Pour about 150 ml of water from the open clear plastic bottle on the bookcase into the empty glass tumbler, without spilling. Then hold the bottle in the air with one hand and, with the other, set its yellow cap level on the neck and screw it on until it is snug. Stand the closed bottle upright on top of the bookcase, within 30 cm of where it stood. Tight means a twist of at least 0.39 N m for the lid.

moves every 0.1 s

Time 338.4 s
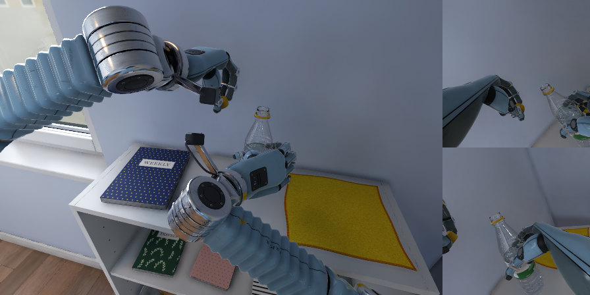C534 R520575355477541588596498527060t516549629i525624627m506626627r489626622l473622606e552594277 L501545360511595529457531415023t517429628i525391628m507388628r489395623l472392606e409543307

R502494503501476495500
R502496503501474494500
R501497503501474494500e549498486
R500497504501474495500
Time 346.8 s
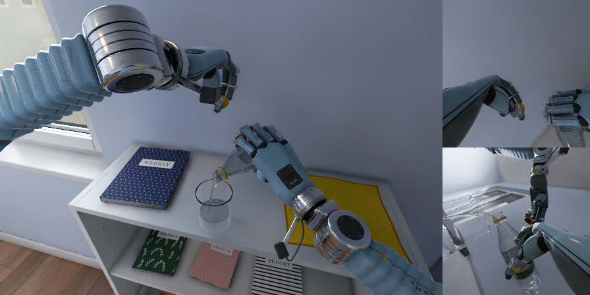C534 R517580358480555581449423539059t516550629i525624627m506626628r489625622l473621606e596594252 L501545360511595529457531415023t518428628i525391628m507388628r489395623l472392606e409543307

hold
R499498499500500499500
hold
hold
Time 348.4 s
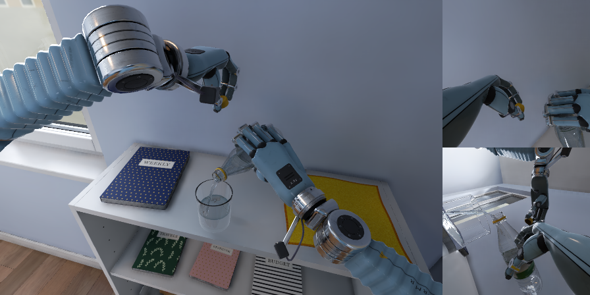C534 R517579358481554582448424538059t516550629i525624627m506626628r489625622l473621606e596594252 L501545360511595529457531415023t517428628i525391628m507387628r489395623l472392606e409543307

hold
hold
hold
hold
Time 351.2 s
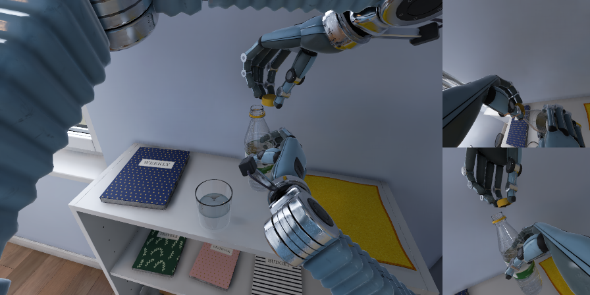C534 R522574354442550565566483573059t516550629i525624627m506626628r489625622l473621606e579598263 L526540351482598498540505408022t515427628i525391628m507387628r489395623l472392606e474497309

R503504490497518509500e467512505 L500505499t503485495i498510498e499497499
R504502492498513506500 Lt503489497i499508499m499508499
R503501494498508504500
R501501497499504502500
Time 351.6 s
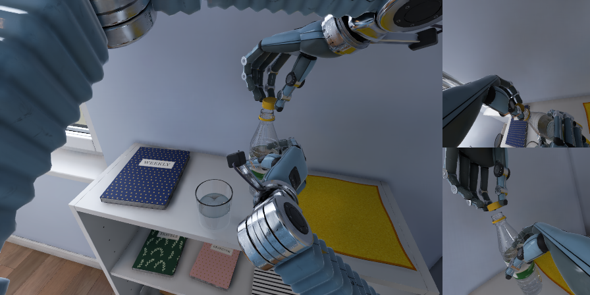C534 R523575351449547573579492561058t516550629i525624627m506626628r489625622l473621606e569602264 L526541351483598498539505408023t517428628i526391628m506387628r489395623l472392606e473496309

hold
hold
hold
L498501500498500499500
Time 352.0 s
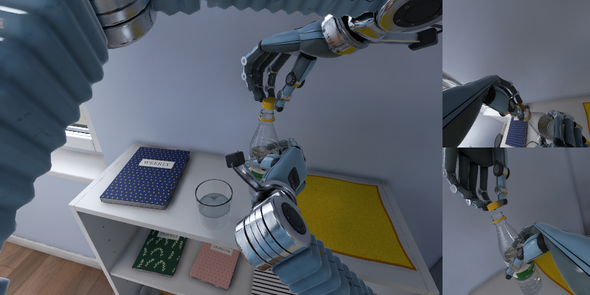C534 R523575351450547573579492560058t516550629i525624627m506626628r489625622l473621606e568602265 L526541351483598497539504408023t517428628i526391628m506387628r489395623l472392606e473496309

L496503501496500499500e497497499
L496504501496500500500e498494497
L498505500t501487496e500495497
L500506499499500500500t501488496e501497498
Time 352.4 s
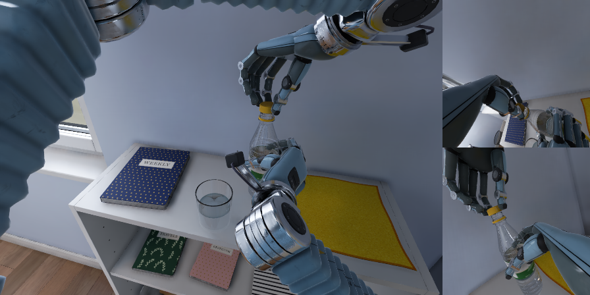C534 R523575351450547573579491560058t516550629i525624627m506626628r489625622l473621606e568602265 L524544351483598493539500408022t517428628i526391628m506387628r489395623l472392606e472495308

L500507499e501498498
L500506500e501497498
R500499499 L500504500e501497498
L500502499e501498498
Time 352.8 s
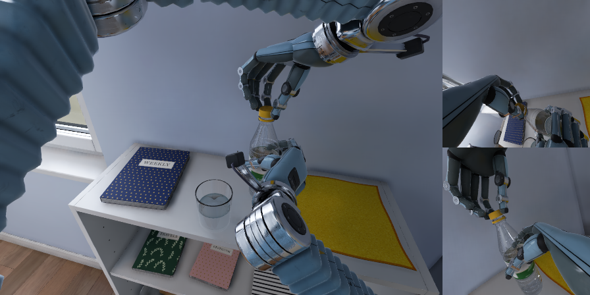C534 R523575351450547573579492560058t516550629i525624627m506626628r489625622l473621606e568602264 L525546351483598493539500408022t517428628i526391628m506387628r489395623l472392606e473493307

hold
Lt501487496i498509498m501508498
Lt501485495i498510498m501509498
L500501499500501500500t501483495i498511498
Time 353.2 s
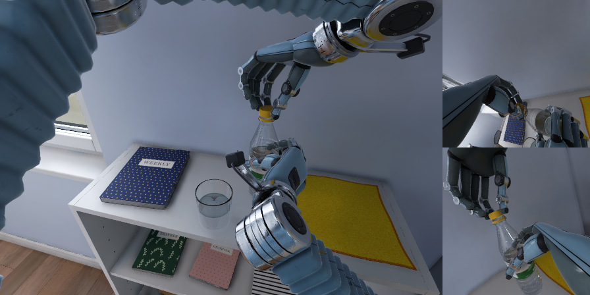C534 R523575351450547573579492560058t516550629i525624627m506626628r489625622l473621606e568602264 L525546351483598493539500408022t516428628i525391627m506387628r489395623l472392606e473493307

L500501498500507500500e491493498
L500501498500515500500t502483494e481488496
L499501497500525499500m500510498
L498501497500534499500
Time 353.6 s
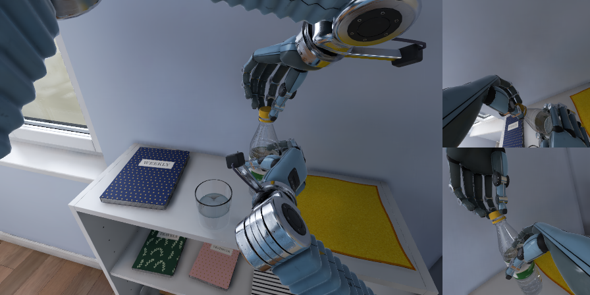C534 R523575351450547573579492560058t516550629i524624627m506626628r489625622l473621606e568602264 L525546351482598498510500401022t517427628i525391627m507387628r489395623l472392606e464490306

L497501497501538499500
L497501497501538499500
L497501497500537499500
L497501497500538499500
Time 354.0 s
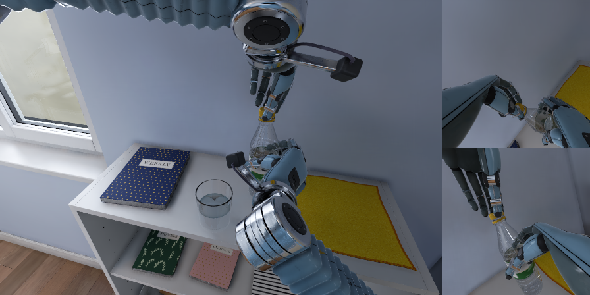C534 R523575351450547573579492560058t516550629i524624627m506626628r489625622l473621606e568602264 L524546350485598510454502411022t517427628i525391627m507387628r489395623l472392606e440494307

L497501498500538499500
L496502499500537499500
L496502499500537499500e467519493
L496501500500536498500e475520496
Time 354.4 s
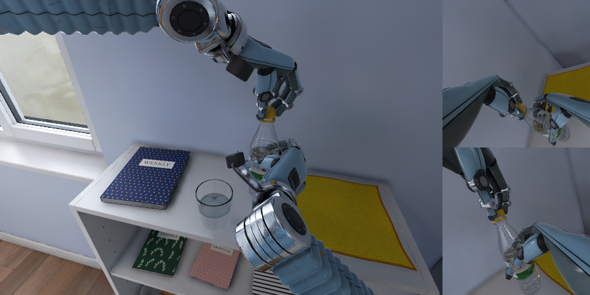C534 R523575351450547573579492560059t516550629i524624627m506626628r489625622l473621606e568602264 L523546350493598517413503451022t517427628i525391627m507387628r489395623l472392606e422502305

L496501501501535498500e484534507
L496501502501535499500e495540515
Rt502515499 L496502503500536499500e507535518
L497501502500538499500
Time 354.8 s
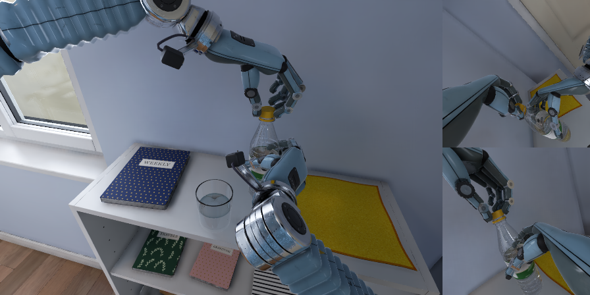C534 R523575351450547573579492560059t517550629i524624627m506626628r489625622l473621606e568602264 L522546350505598518400505504022t517427628i525391628m507387628r489395623l472392606e419517309

R501499499500500500500 L498501502501538499500
L498502502501537499500
L498502501500532500500
L499501501500525500500
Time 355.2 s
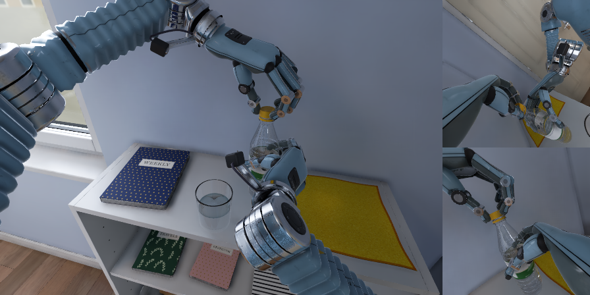C534 R523575351450547573580491560060t517549629i525625627m506626628r489625622l473621606e568602264 L522546351516598514415507553022t517427628i525391628m507387628r489395623l472392606e434526318

L499500500501514501500
L499501499501505501500
Lt500487496i499509499m500509498
hold
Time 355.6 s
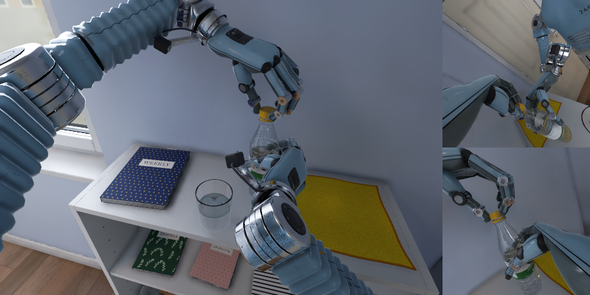C534 R523575351450547573579491560059t517549629i525625627m506626628r489625622l473621606e568602264 L522546351517598513420506560022t516428628i525391628m507387628r489395623l472392606e440526320

Lt499493498i499508499m500508498
Lt501494499i499503500m500503500
Lt501500500i500499500m500499500r500499500l500499500
Lt501503498i500496500m500497500r500497500l500497500
